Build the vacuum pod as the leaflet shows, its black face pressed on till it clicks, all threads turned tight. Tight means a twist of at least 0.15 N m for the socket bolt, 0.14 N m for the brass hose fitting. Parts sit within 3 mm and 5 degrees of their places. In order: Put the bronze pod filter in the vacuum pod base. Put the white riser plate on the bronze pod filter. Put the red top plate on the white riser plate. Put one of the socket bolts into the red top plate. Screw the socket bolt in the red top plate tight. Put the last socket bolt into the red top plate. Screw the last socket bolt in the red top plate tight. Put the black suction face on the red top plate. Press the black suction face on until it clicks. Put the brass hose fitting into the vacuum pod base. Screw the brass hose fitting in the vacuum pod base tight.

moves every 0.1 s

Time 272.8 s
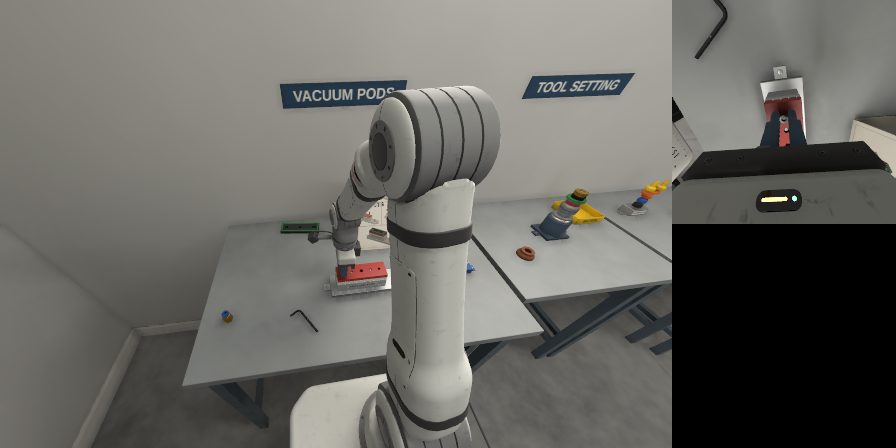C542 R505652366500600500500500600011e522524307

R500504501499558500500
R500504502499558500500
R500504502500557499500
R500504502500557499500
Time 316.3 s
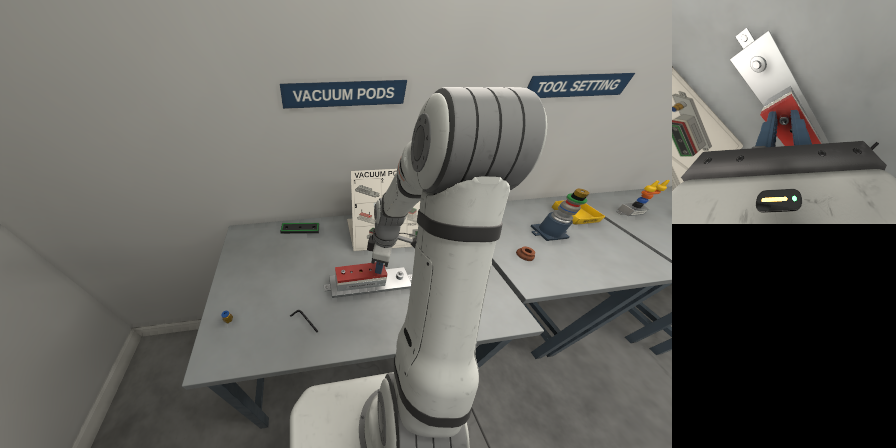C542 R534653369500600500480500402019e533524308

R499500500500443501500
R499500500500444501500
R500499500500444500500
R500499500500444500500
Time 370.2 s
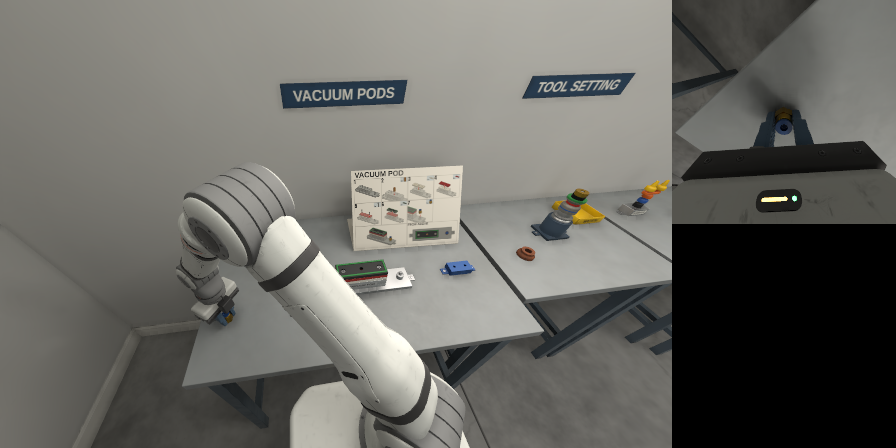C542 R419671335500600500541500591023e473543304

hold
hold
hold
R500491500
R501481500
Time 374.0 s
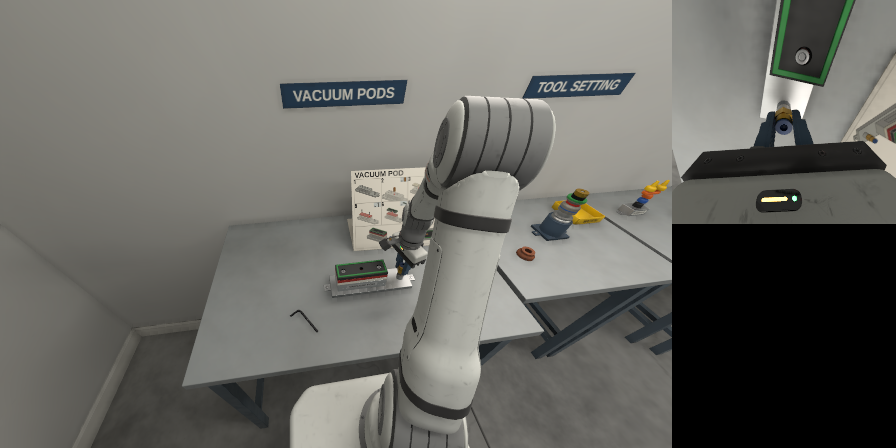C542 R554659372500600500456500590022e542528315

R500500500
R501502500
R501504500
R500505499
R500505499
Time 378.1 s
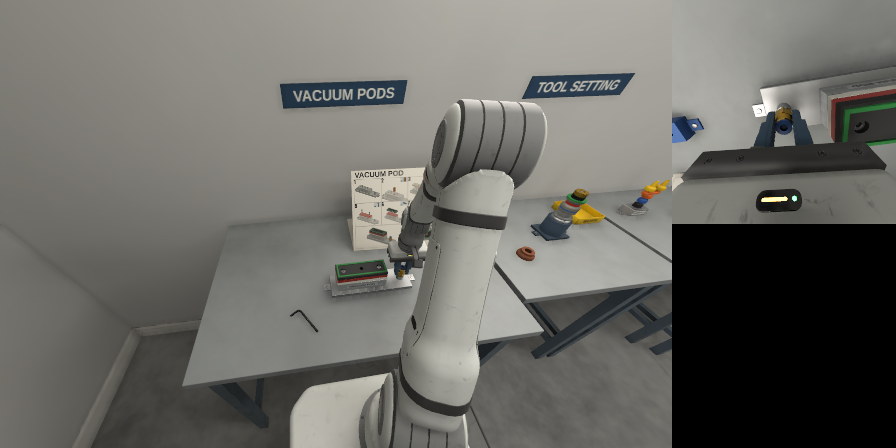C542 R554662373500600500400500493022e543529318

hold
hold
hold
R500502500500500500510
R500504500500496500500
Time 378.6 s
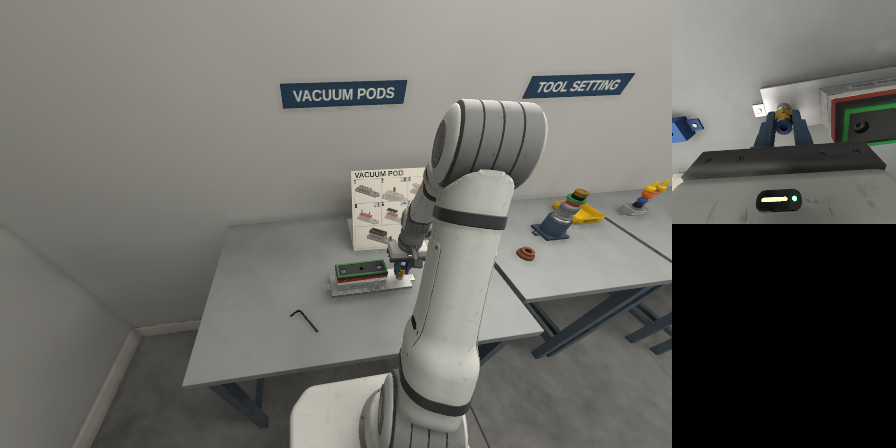C542 R554662373500600501400500493022e543529318

R500504500500477501500
R500502500500457501500
R500499500500446500500
R500499500500444500500
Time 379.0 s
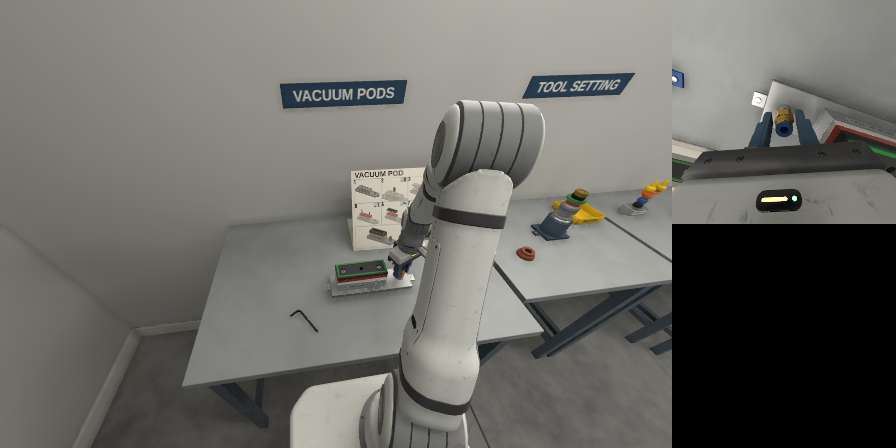C542 R554663373500600500422500437032e543529318

R500499500500444500500
R501500499500444500500
R500500499500444500500
R500500500500444500500
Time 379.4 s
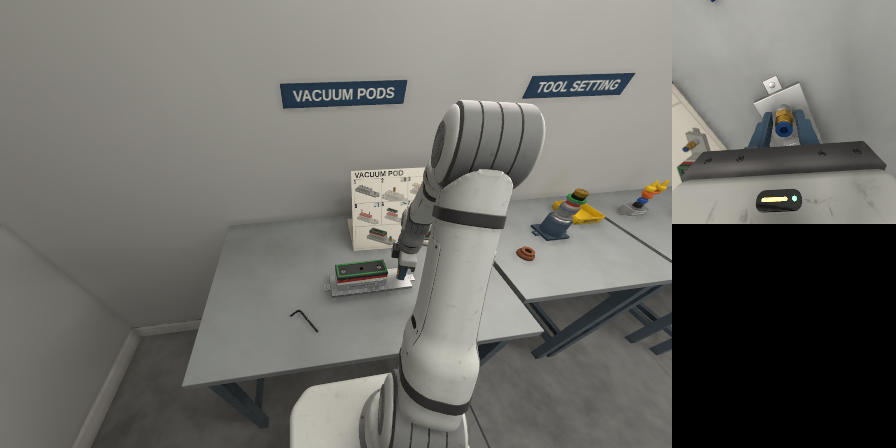C542 R554663372500600500491500400032e543529318

R500499500500444501500
R500499500500444501500
R500499500500444500500
R500500500501444500500
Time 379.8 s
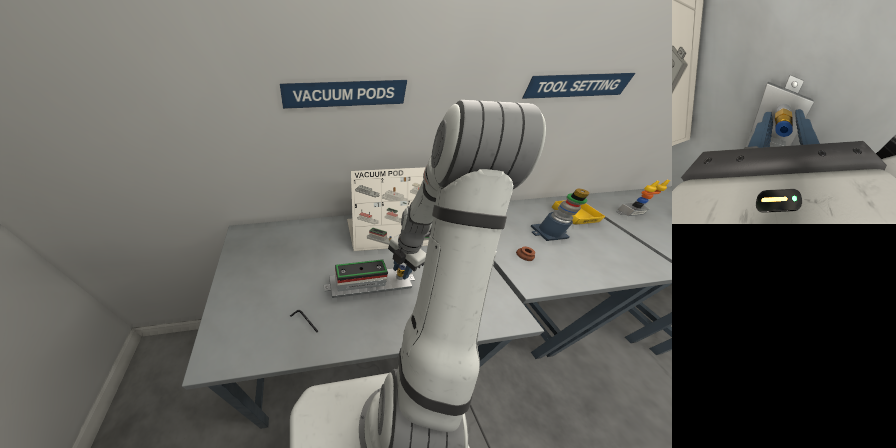C542 R554663372500600500566500424032e543529318

R500500500501444500500
R500500499500444500500
R500499500500444500500
R500499500500444500500
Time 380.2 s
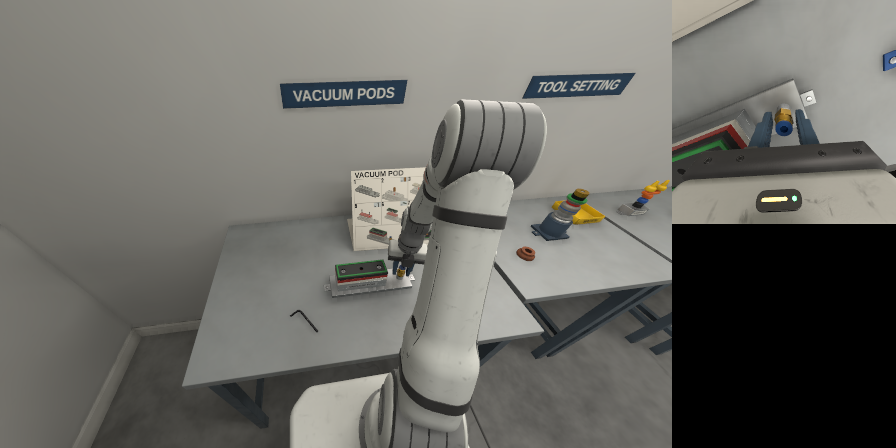C542 R554663372500600500600500494032e543529318

R500499500500444500500
R500500500500443500500
R500500500500444500500
R500500500500444500500
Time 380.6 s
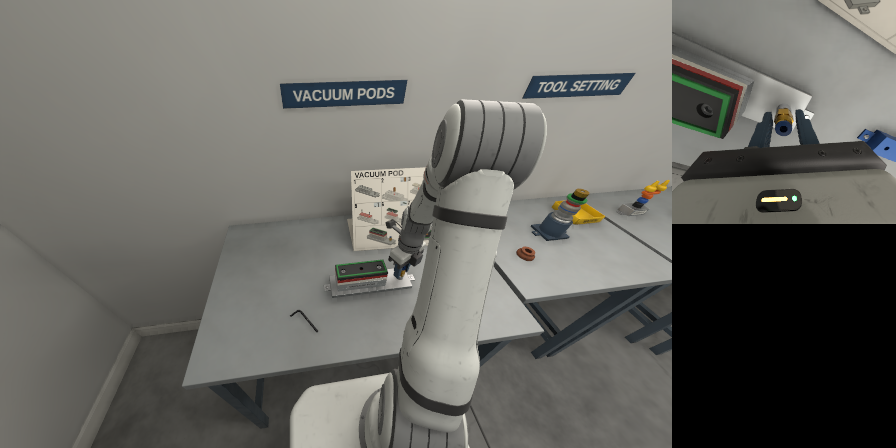C542 R554663372500600500573500568032e543529318

R500499500500444500500
R500499500500444500500
R500500500500444500500
R500500500500444501500
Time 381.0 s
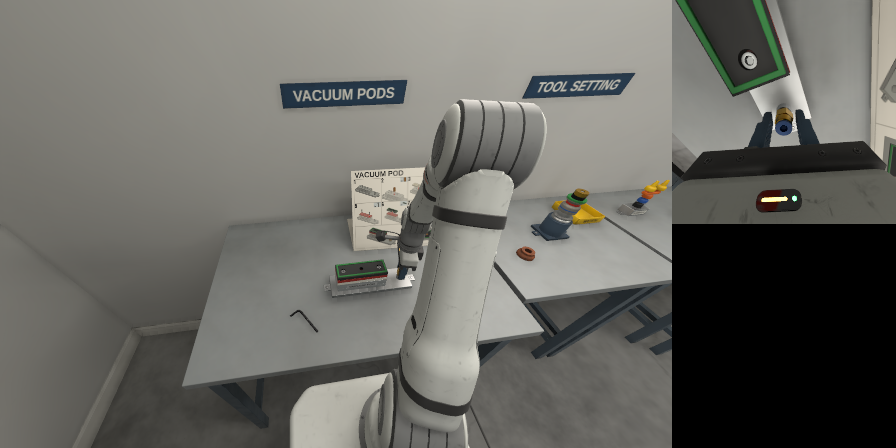C542 R554663372500600500502500600032e543529318

R500500500500444501500
R500499500501447500467
R500499499501465500500
R500500499500489500500
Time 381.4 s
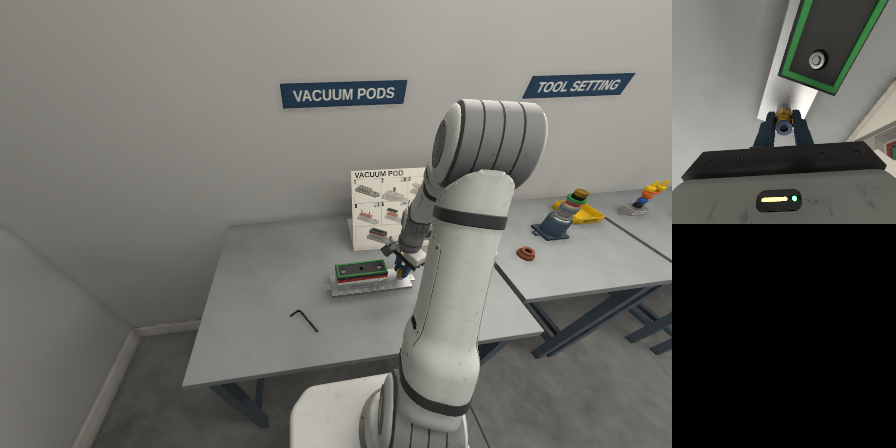C542 R554662372500600500445500583023e543529318

R500500500500520500500
R500500500500543500500
R500500500499554500500
R500500500500556500500
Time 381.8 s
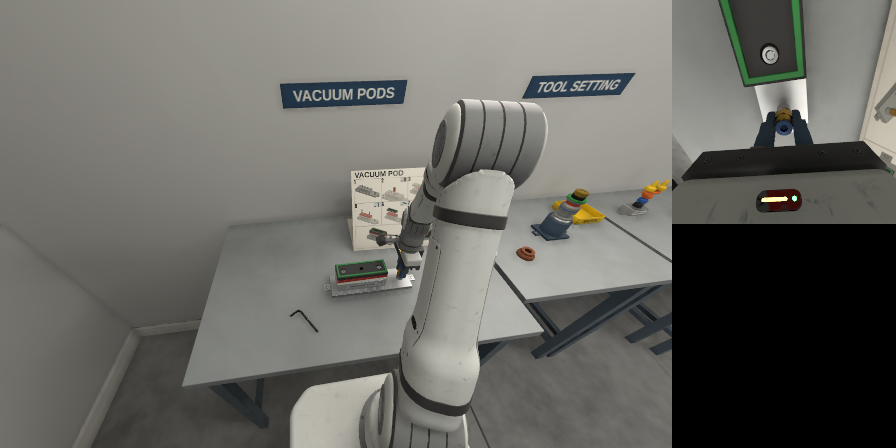C542 R554662372500600500501500600022e543529318

R500500500500557500500
R500500500499557500500
R500500500499556500500
R500500500499556500500
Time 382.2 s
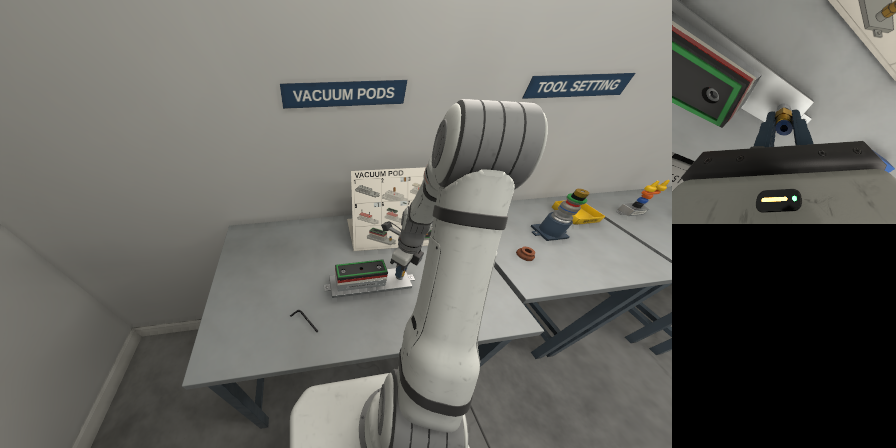C542 R554662372500600501573500569022e543529318

R500500500499556500500
R500500500499556500500
R500500500499557500500
R500500500499557500500
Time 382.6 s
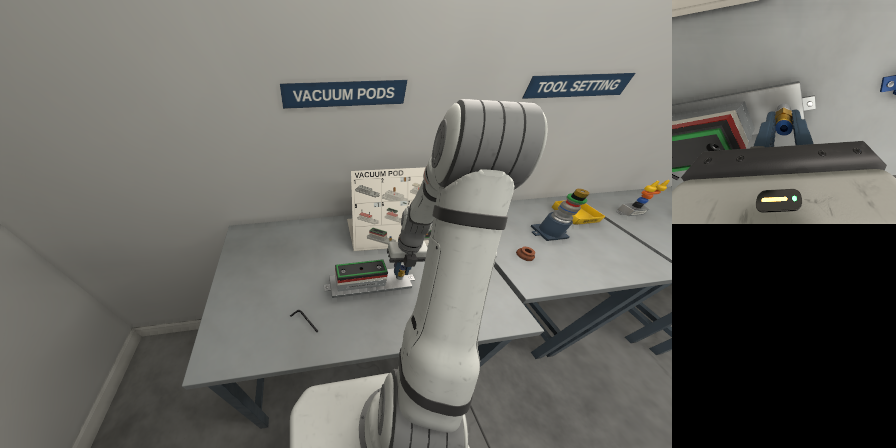C542 R554663372500600501600500495022e543529318

R500500500499556500500
R500500500499556500500
R500500500499556500500
R500500500500557501500
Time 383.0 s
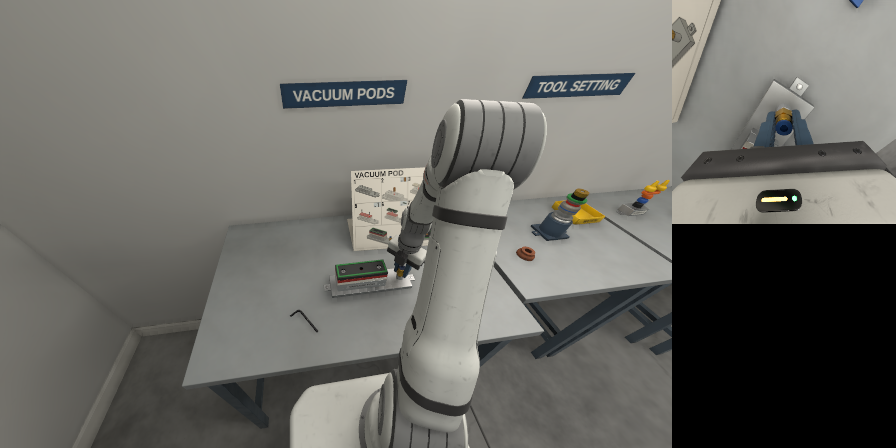C542 R554663372500600500566500425022e543529318

R500500500500557501500
R500500500499556500500
R500500500500556500500
R500500500500556500500
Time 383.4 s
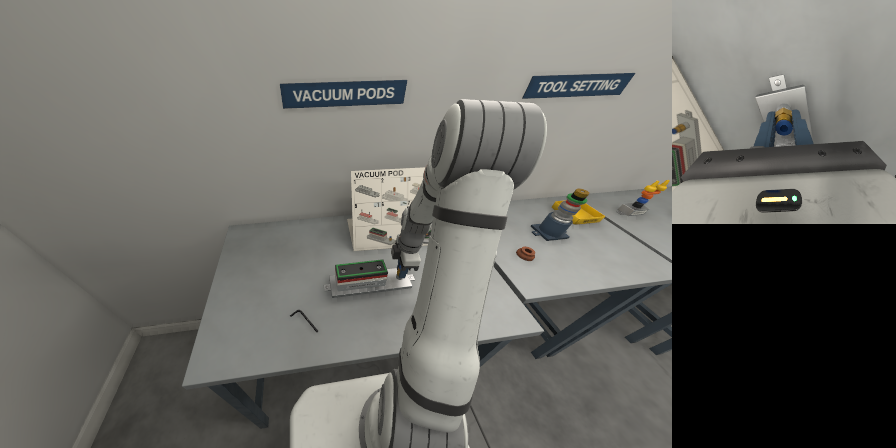C542 R554663372500600500491500400022e543529318

R500500500500557500500
R500500500500557500500
R500500500500556500500
R500500500500556500500
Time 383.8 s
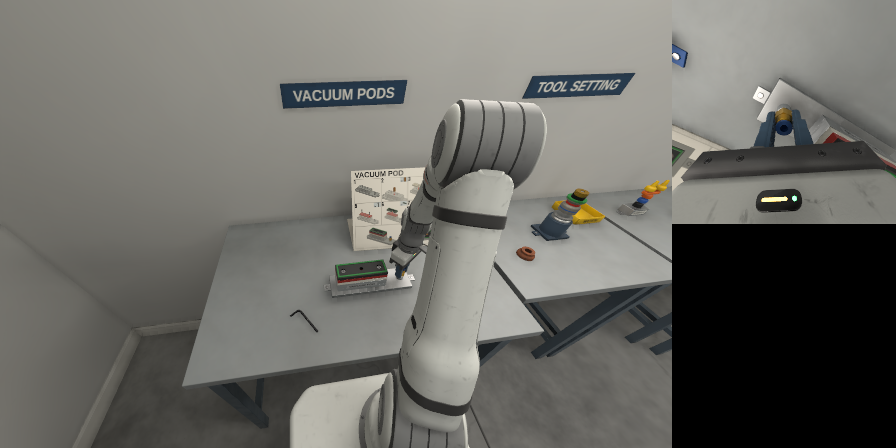C542 R554663372500600500422500437022e543529318

R500500500500556500500
R500500500500553500500
R500500500500534500500
R500500500500514500500
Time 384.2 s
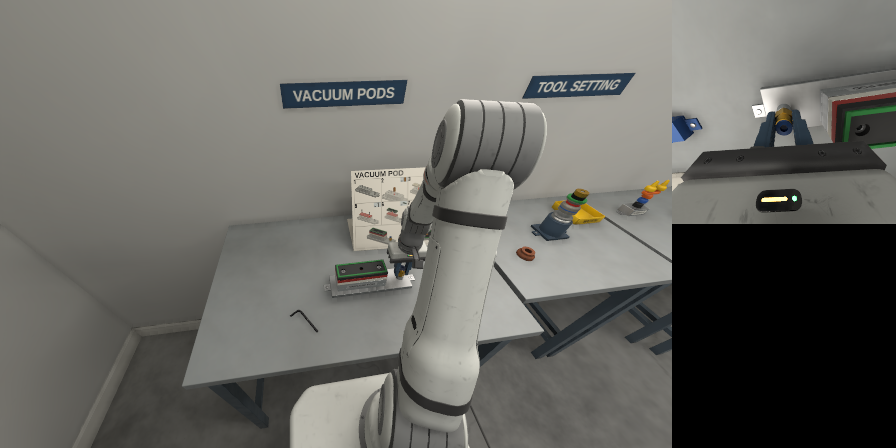C542 R554663372500600500400500492022e543529318

hold
hold
R500500500500499500510
R500500500500495500500
R500500500500477500500
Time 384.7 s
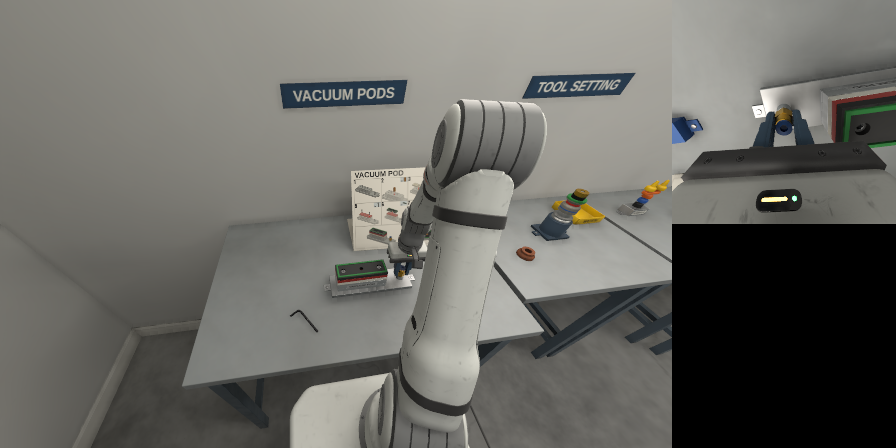C542 R554663372500600500400500491028e543529318

R500500500500457500500
R500500500500446501500
R500500500500444501500
R500500500500444500500
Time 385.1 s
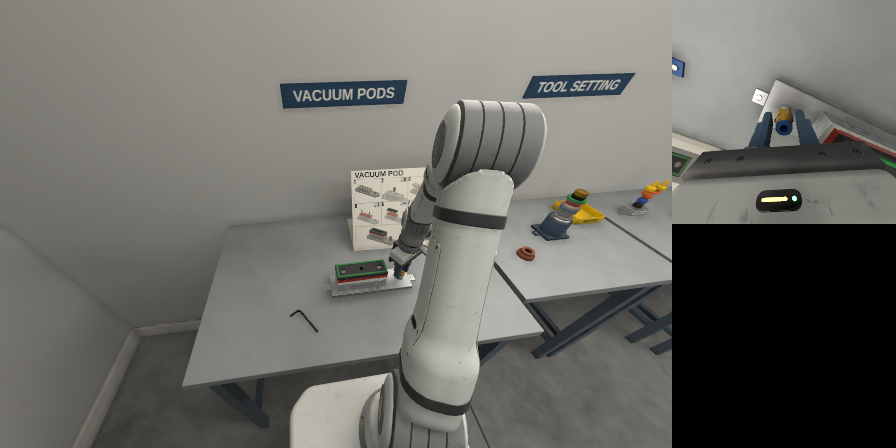C542 R554663372500600500422500437032e543529318

R500499500500444500500
R500499500500444500500
R500500500500444500500
R500500500500444500500
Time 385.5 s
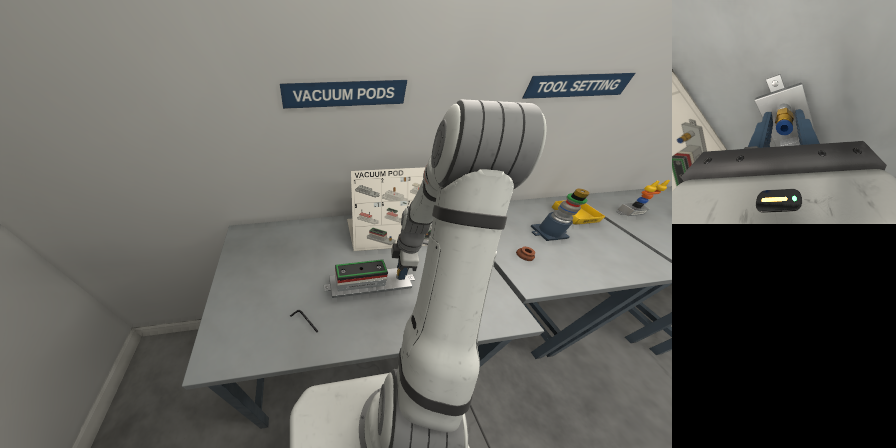C542 R554663372500600500501500400032e543529318

R500500500500444501500
R500500500500444501500
R500500499500444500500
R500500500501444500500
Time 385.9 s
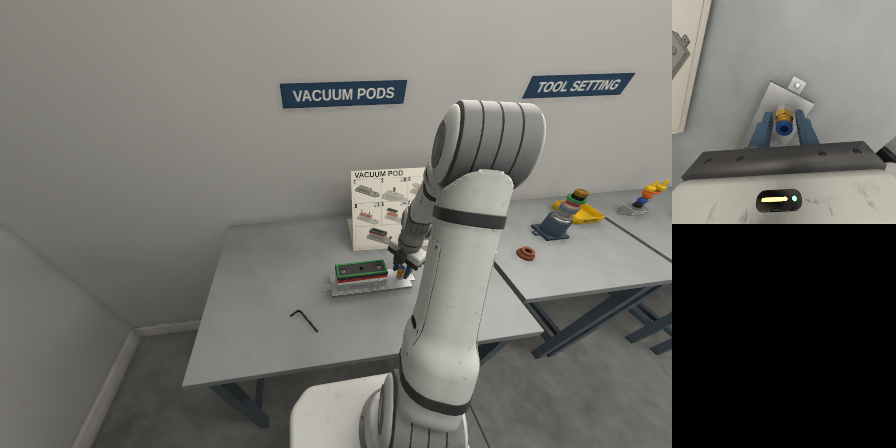C542 R554663372500600500573500431032e543529318

R500499500501444500500
R501500500500444500500
R500500500500444500500
R500500500500444500500
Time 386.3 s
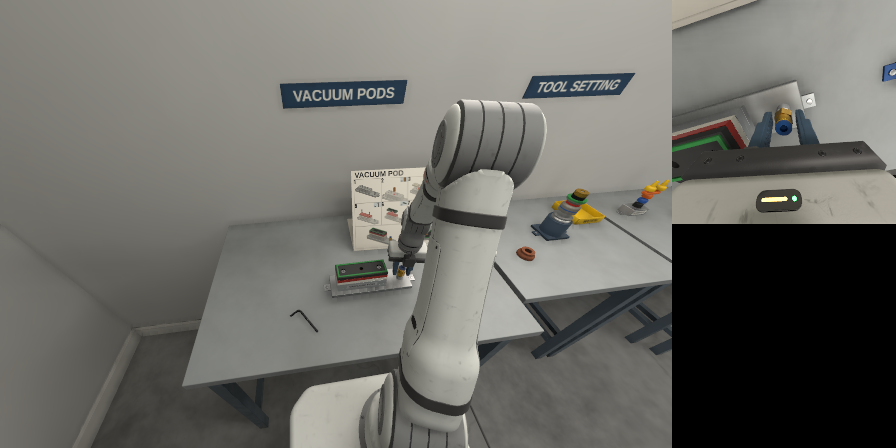C542 R554663372500600500600500504032e543529318

R500499500500444500500
R500500499500444500500
R500500500500444500500
R500500500500444500500
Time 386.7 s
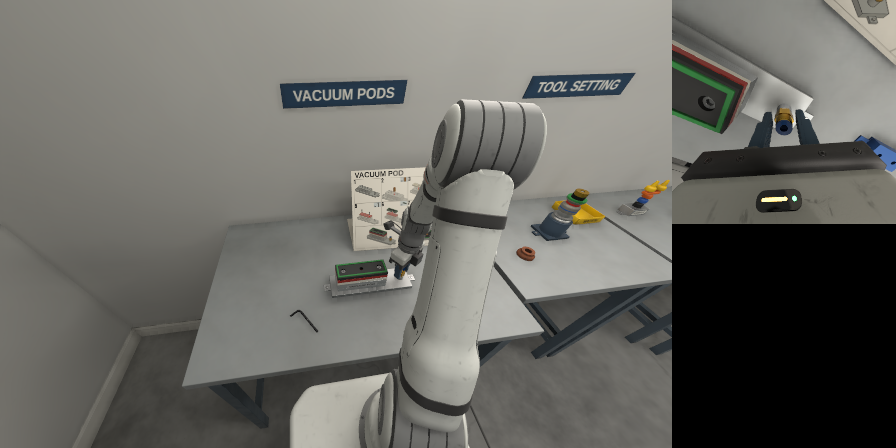C542 R554663372500600500566500575032e543529318

R500500500500443500500
R500500500500444500500
R500500500500444500500
R500499500500444501500
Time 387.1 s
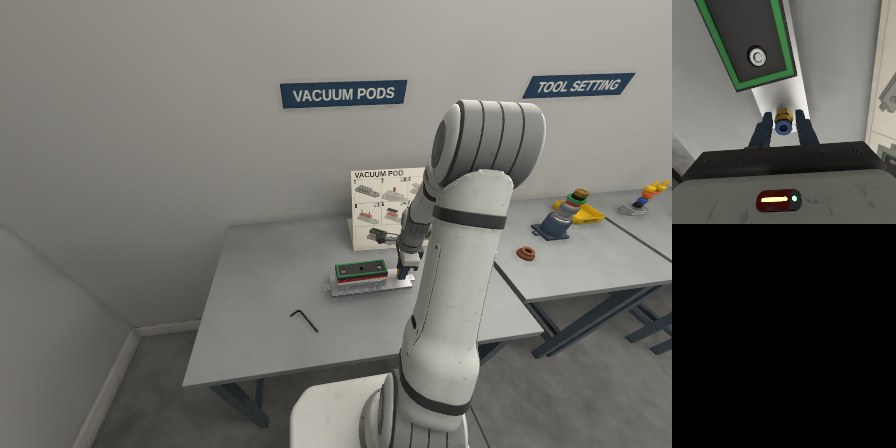C542 R554663372500600500492500600032e543529318

R500500500500447501467
R500500500501466500500
R500500500501489500500
R500499499500519500500
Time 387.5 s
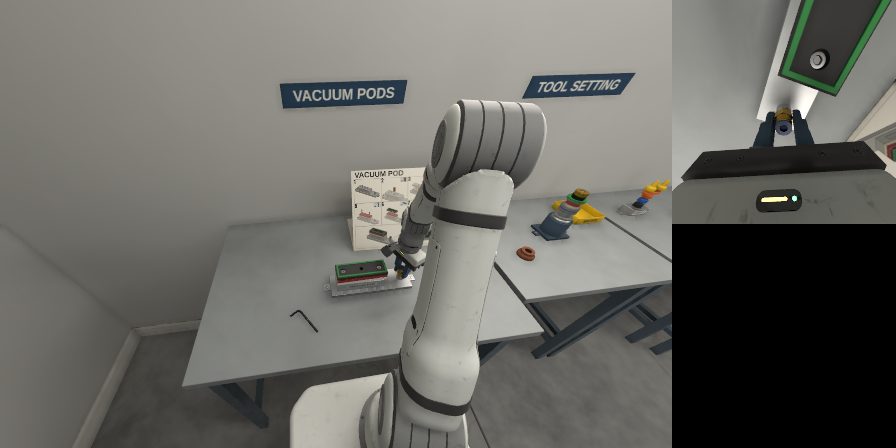C542 R554663372500600500445500584023e543529318

R500499500500543500500
R500499500500554500500
R500499500499556500500
R500499500499557500500
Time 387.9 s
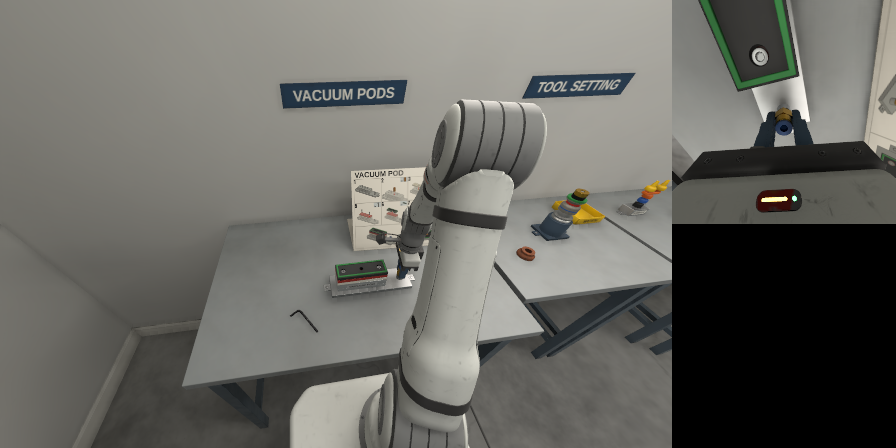C542 R554663372500600500511500599022e543529318

R500499500499557500500
R500499500499556500500
R500499500499556500500
R500499500499556500500
